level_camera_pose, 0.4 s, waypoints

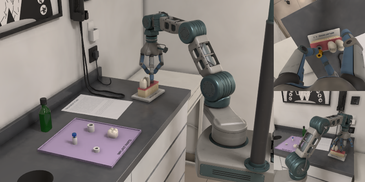R 67 708 1932, 0 100 0, -100 0 1, 14, tips 0 -16 157, 97 0 156, 0 17 157, -97 0 156. Camera 837, 0 39 92, 100 1 0
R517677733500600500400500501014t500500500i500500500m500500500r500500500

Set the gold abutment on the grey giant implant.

R517682733500600500400500501000t500506496m500489494
